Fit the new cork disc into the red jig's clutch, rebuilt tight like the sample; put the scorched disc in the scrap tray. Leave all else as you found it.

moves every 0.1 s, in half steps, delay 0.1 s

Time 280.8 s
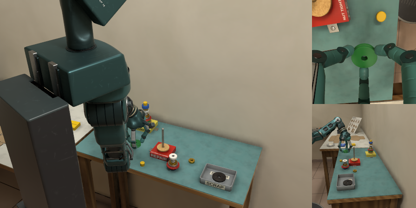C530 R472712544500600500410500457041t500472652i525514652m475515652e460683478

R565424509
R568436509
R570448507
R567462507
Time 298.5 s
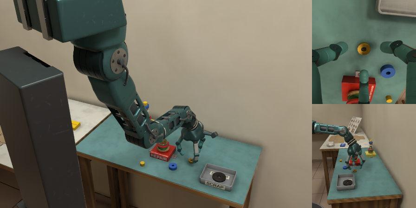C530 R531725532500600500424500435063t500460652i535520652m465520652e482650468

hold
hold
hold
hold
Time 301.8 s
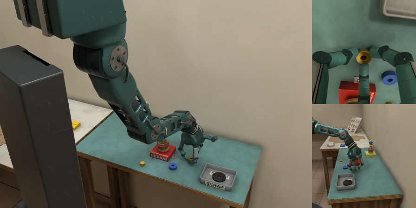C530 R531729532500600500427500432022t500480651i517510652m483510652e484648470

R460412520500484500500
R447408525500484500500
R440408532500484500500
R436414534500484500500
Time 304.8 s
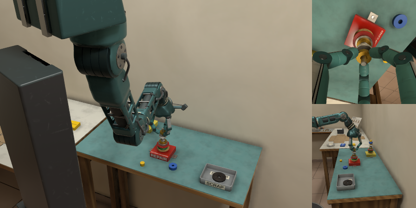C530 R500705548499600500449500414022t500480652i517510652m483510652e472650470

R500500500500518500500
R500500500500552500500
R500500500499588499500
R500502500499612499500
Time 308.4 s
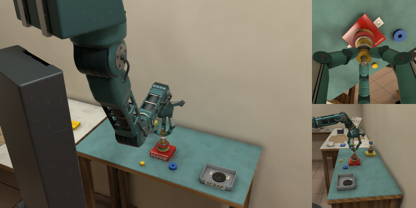C530 R500705548500600500486500401024t500479652i517510653m483510653e474650469

R501502499499446501500t500498499i501501499m499501499
R501502499500410500500t500498500i501501499m498501499
R501500501501388501500t500497500i503502500m497502500
R501500501501380501500t500497500m497502500
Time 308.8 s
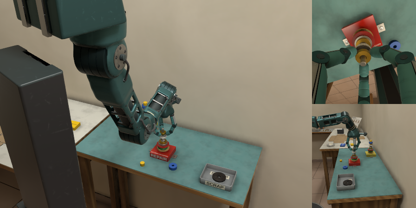C530 R500705548500600499529499404028t500477652i519511652m481511652e476649470

R501498501501376501500t500498500
R501498501500376500500i502501500m498501500
R500498503500376500500
R500500503500376500500
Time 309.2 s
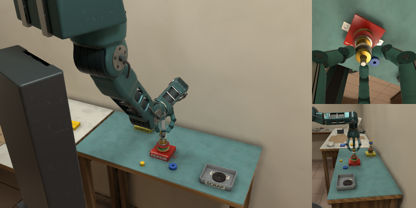C530 R500705548501600500596499470034t500474652i522513652m478513652e486638485

R499500501501376499500
R499498499504376498500
R497498497507376495500t500499500
R497498497507376493500
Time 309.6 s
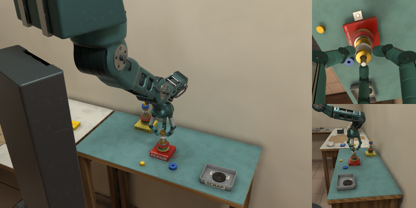C530 R500705548502600504584497554035t500474652i522513652m478513652e489624499

R497500497505376491500
R499500499501376490500
R499500501495376493500
R500500503491376495500
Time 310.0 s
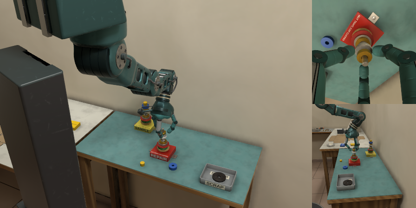C530 R500705548503600507522492597035t500473652i522513652m478513652e484623502

R500498503489376498500
R500500500489376498500
R500500500493376499500
R499500499497376500500
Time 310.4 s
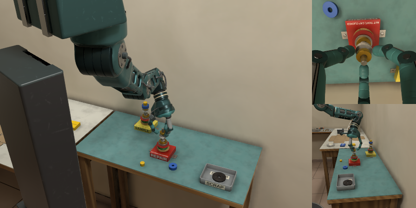C530 R500705548500600501431499572036t500473652i522513652m478513652e475630498

R498500496499376499500
R500500497501376499500
R500502497501376499500
R501500499500376500500
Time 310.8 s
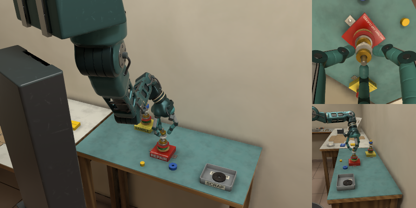C530 R500705548499600500400499493036t500473652i522513652m478513652e470644482

R501500499500380500500
R501500499500382500500
R501500499503400500500
R503498500503426500500
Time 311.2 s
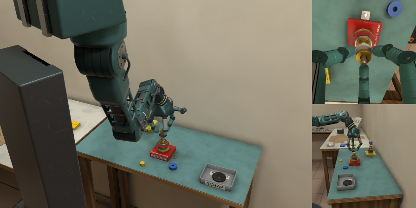C530 R500705548500600500436499423036t500473652i522513652m478513652e471650471

R501500501501458499500
R500500500500482500500
hold
hold
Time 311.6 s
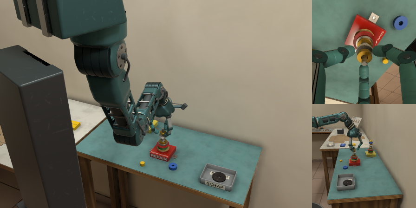C530 R500705548500600500452500412036t500473652i522513652m478513652e472650469

hold
hold
R501502499
hold
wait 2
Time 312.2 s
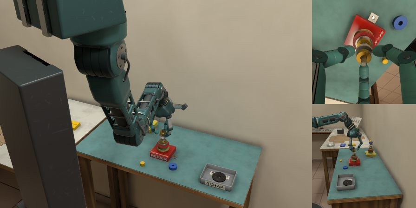C530 R500705548500600500452500412036t500473652i522513652m478513652e472650469

Rt500503500i497498500m503498500
R499500499500502500500t500504500i496498500m504498500
Ri496498500m504498500
R500500500500504500500t500504500i496497500m504498500
R500500500500508500500t500504500i496497500m504498500
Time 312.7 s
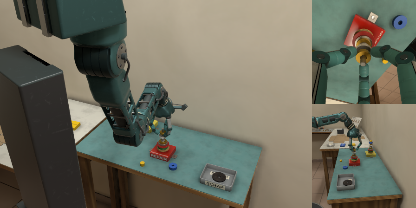C530 R500705548500600500451500413028t500477652i519511652m481511652e472651469

R500500500500518500500t500504500i496497500m501500500
R500500500500552500500t500503498i495497497m505497497
R500502500500588500500t500510495i486492492m515491492
R500502500499612499500t500517491i479488486m523487486
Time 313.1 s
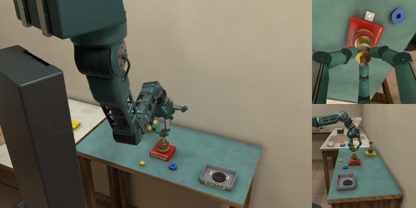C530 R500705548499600500424500435023t500479652i516509652m482510652e470649472

R499500501499622499500t500518491i478487486m524486485
R500498503500624500500
R501498501500624500500
R501498501500624500500
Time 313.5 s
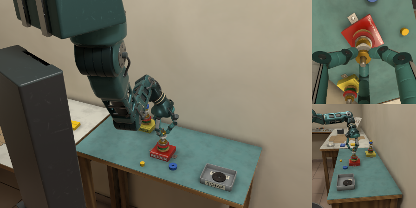C530 R500706548499600500400499504022t500480651i515509652m483510652e470644481

R501498501500624500500
R503498500501626501500
R503498500503626500500
R503498497507624501500
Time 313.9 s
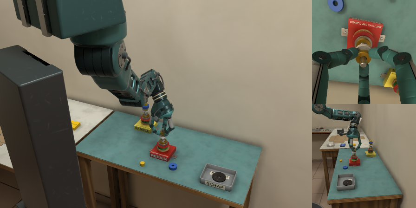C530 R499706548500600502439499580022t500480651i515509652m483510652e474631497

R503498497511624502500
R503498497512626505500
R503498497507626507500
R503498497503626508500
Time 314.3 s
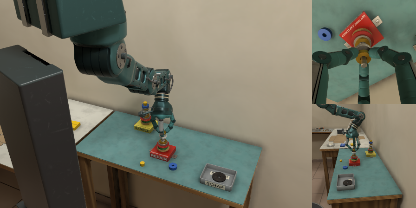C530 R500706548503600507532493594022t500480651i516509652m483510652e484622503

R501498499499626510500
R501498499496624510500
R503498500493626510500
R501498499496626507500
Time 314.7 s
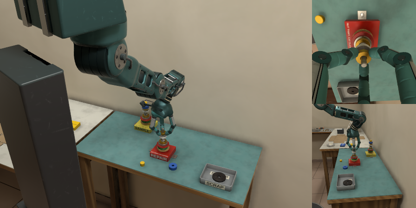C530 R500706548502600502589497546022t500480651i516509652m483510652e488624499

R501498499500626503500
R500498497503626500500
R500498497504626501500
R500498497504626501500
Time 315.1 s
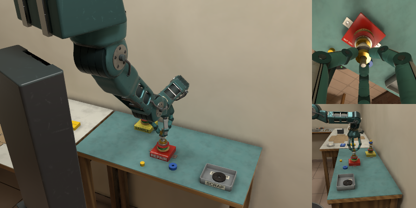C530 R500706548501600498592498461022t500480651i516509652m483510652e486638486

R500498497503626500500
R499498499503624500500
R499498499503620500500
R499498499504602498500
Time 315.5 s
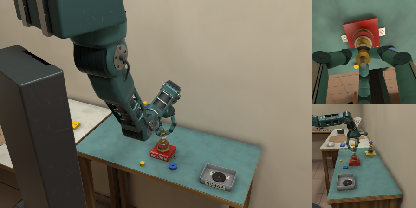C530 R500706548500600498530498405022t500480651i516509652m483510652e479648473

R499498499504576498500
R499498501504544498500
hold
hold
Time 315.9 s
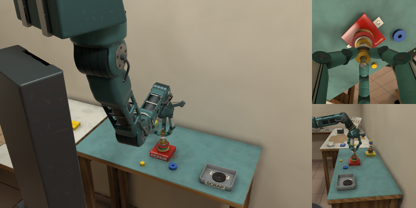C530 R500706548500600500483500401022t500480651i516509652m483510652e474650469

hold
R500498500500500500500
Rt500511495i485492492m515491492
Rt500503499i496498498m504498498
R500498500500496500500t500499500i501500500m499500500
R500498500500490500500t500499500i501501500
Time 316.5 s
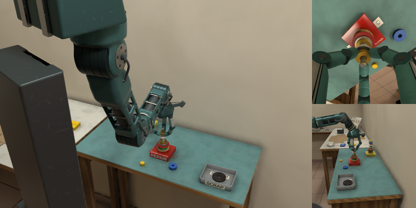C530 R500706548500600500483500401023t500479652i516509652m483510652e474650469

R500498500500474500500t500498500i501501500m499501500
R500500500500440500500t500498500i501501500m498501500
R500500500500406500500t500497499i503502499m497502499
R500500500500386500500m498501500
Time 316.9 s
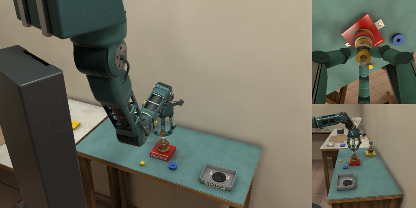C530 R500706548500600499505499400028t500477652i518511652m481511652e475650469

R501500501501378501500t500499500i501501500
R503500503501376501500i503502501m498501501
R503498503501376501500t500499501
R500498503500376500500m498501500
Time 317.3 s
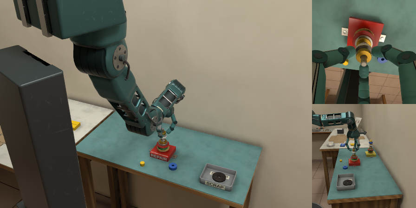C530 R500706547500600500577500436033t500475651i521512652m479512652e483644478

R499498501500376500500
R499498501501376499500
R499500499503376497500
R497500497505376494500
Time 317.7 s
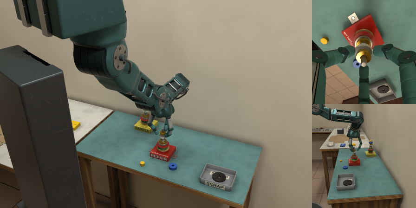C530 R500706548501600501598499518036t500474652i523513652m477513652e489630493

R497500497508376491500
R497500497505376491500t500499500
R499500499500376492500
R500498500494376495500
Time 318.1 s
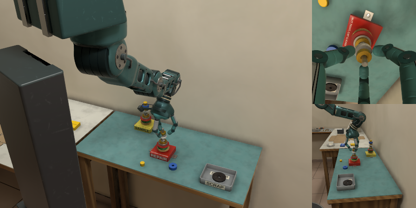C530 R500706548503600507539492592037t500473652i523513652m477513652e484622502

R499500501490376496500
R499500501489376498500
R499500501490376499500
R500500500493376499500
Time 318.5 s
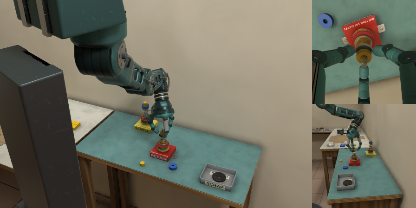C530 R500706548500600502454498589037t500473652i523513652m477513652e476627501

R500500497497376497500
R500500497501376499500
R500500497500376500500
R500500497500376500500
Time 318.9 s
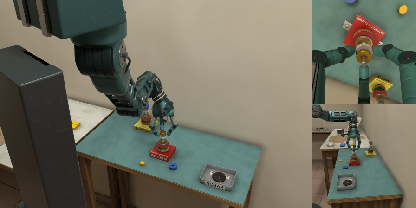C530 R500705548499600500405499532037t500473652i523513652m477513652e471639489

R501502499500376500500
R501502499501378499500
R501500499503384500500
R501498499503406500500
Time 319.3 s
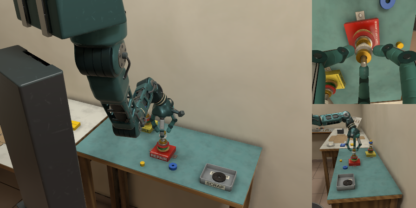C530 R500706548500600500420500439037t500473652i523513652m477513652e470649472

R503498500501432499500
R501500501501464499500
R500502500500486500500
hold
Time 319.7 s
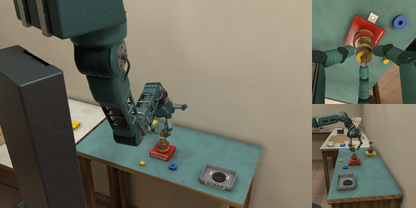C530 R500705548500600500451501413037t500473652i523513652m477513652e471651469

hold
Rt500501500i498499500m501499500
R501500499500502500500t500504500i496497500m504498500
R500500500500504500500
Rt500504500i495497500m504498500
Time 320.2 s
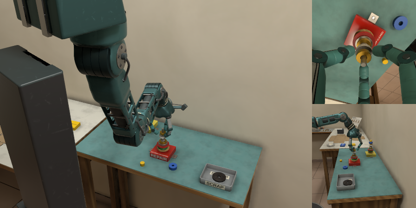C530 R500705548500600500451500413032t500475652i520512653m479512652e471651469

R500500500500508500500t500504500i495497500m504498500
R500500500500518500500t500504500m504498500
R499500499499552501500t500504500i500500499m500500501
R499502499499588501500t500506497i491495495m509495495
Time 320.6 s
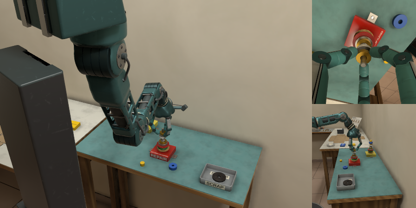C530 R500705548500600500443500418025t500479653i517510653m481511653e471650470

R500502500500612500500t500513494i482490490m518490490
R499500501499622499500t500519490i476486485m524486485
R499500501499624499500
R501500501500624500500
